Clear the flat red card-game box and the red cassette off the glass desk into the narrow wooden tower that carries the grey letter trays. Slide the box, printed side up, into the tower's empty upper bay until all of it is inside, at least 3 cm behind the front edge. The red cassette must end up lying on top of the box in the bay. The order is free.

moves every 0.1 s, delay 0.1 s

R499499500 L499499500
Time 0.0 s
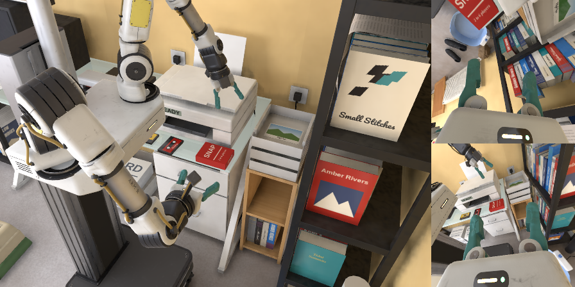C540 R492657404538520590591508460072e433581373 L513670508533592480592473530072e453560501

L500503500502501500500
L503509501504504501500
L503517500507507502500
L500524498510509503500
L496528496513510504500
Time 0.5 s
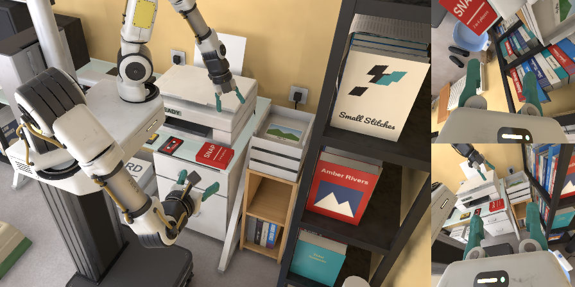C540 R492657404538520590591508460072e433581373 L515675508530594484594474522072e457561501

L493530496514511504500
L491529496514512504500
L489528497514512504500
L488526499514512505500
L487524500514512505500
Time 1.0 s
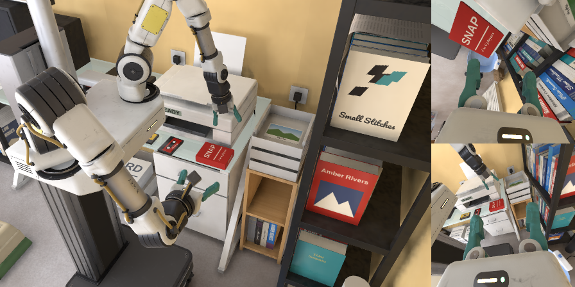C540 R492657404538520590591508460072e433580373 L511691506521598503598479496072e471566499

L486521501514512505500
L485519502514512505500
L484521503514513505500
L482524504514513505500
L484531505512511504500
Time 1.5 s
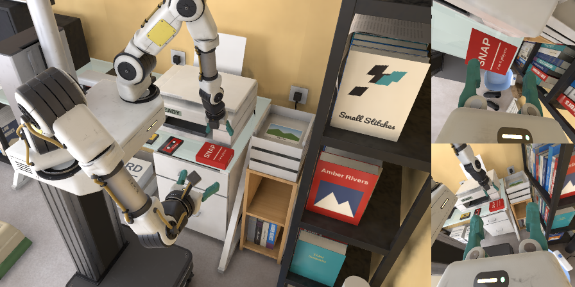C540 R492657404538520590591508460072e433580373 L504703507515596523595493470072e482575485

L490538505508507503500
L495539504504504502500
L498532503
L499519502
hold
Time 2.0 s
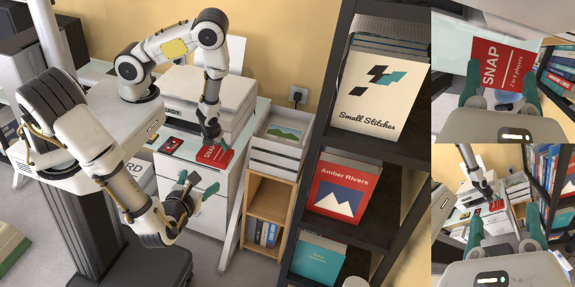C540 R492657404538520590591508460072e433580373 L501720509513594531592500461072e496593482

hold
L499499499
hold
L499500500
L500502502
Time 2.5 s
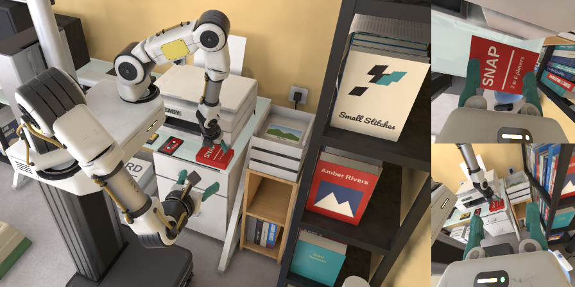C540 R492657404538520590591508460072e433580373 L501721508513594531592500461072e498595483

L500504503
L501507503
L502508503
L501507503
L501505502
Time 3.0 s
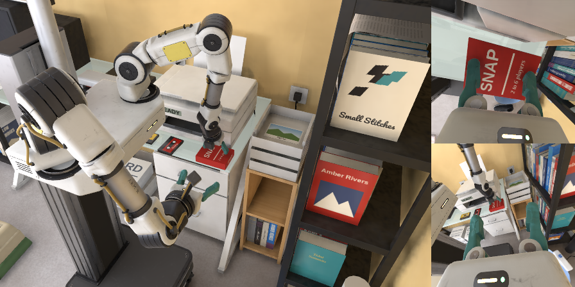C540 R492657404538520590591508460072e433580373 L502725510513594531592500461072e499598484

L499502499
L497500496
L495499492
L495499490
L495499489
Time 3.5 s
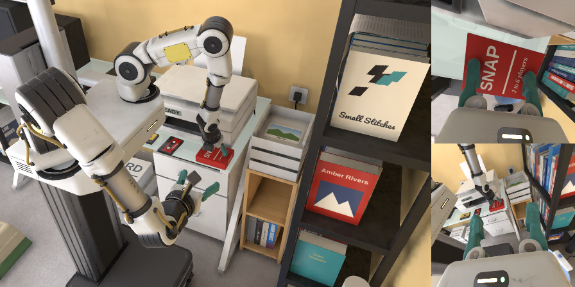C540 R492657404538520590591508460072e433580373 L501726508513594531592500461072e500599483

L495500489
L495500491
L496499494
L498499497
hold
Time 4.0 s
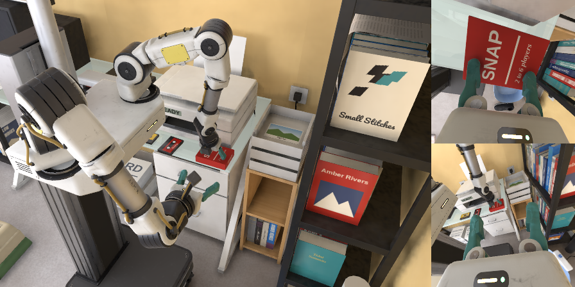C540 R492657404538520590591508460072e433580373 L499726503513594531592500461072e499599479

L499500500
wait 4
L499499501
hold
hold
L499499501
L500499504
L502498509
L505498514
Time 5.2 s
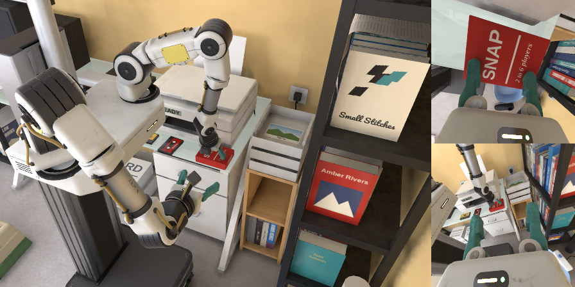C540 R492657404538520590591508460072e433580373 L499725503513594531592500461072e499599479

L506499516
L504501512
L502503506
hold
hold
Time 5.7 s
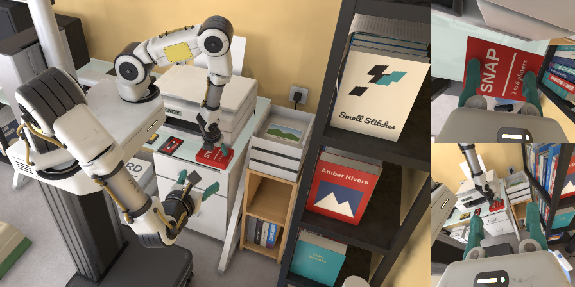C540 R492657404538520590591508460072e433580373 L501726509513594531592500461072e500599484

hold
hold
L499501499
L498501497
L497501493
L495501490
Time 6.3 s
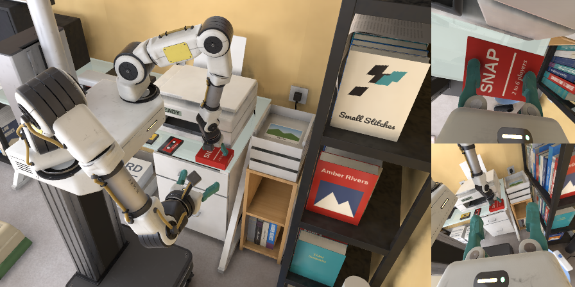C540 R492657404538520590591508460072e433580373 L501726509513594531592500461072e500599484

L494501488
L494500487500500500500
L495500489
L495501491
L496501495
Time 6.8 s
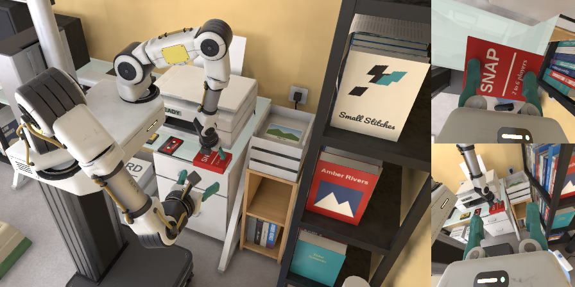C540 R492657404538520590591508460072e433580373 L499726503514594531592500461072e499599479

hold
hold
hold
R499497501 L499498499
R499491501e500492500 L499492499e500493499
R499482501e500483500 L499483500e500484499
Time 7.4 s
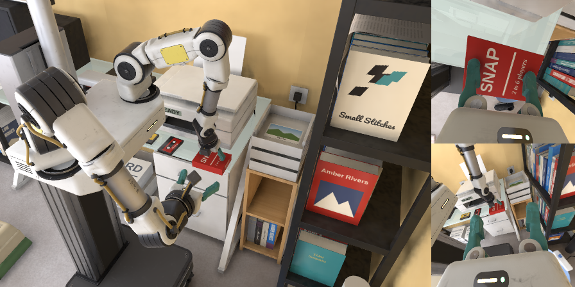C540 R492657404538520590591508460072e433580373 L498725502513594531592500461072e498599478

R499475500e500477500 L499476501e499477499
R499473501e499476502 L499473501e498474499
R499475501e500477501 L499475501e498476499
R499477501e500478500 L499477500e500478499
R499478500e501479499 L499478500e500479499
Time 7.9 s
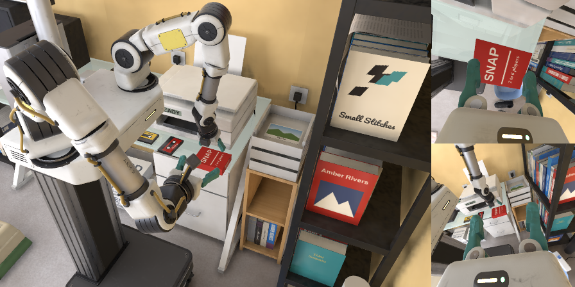C540 R492644404538520590591508460072e432569374 L498713502513594531592500461072e498588477

R499482500e502481498 L500482500e502483500
R499489500e503488496 L499489501e504491501
L499496501
hold
hold
